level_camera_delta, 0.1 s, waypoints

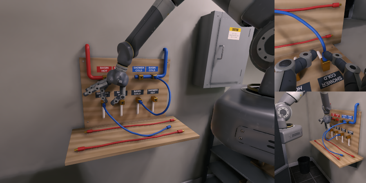R -142 235 696, -35 94 5, -92 -33 -18, 15, tips 0 -20 175, 30 124 157, 0 18 178, -30 124 157. Camera 435, 1 25 97, 100 -3 0

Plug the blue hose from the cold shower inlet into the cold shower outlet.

R581458494494520494500t500500500i500499501m500500500r500500500
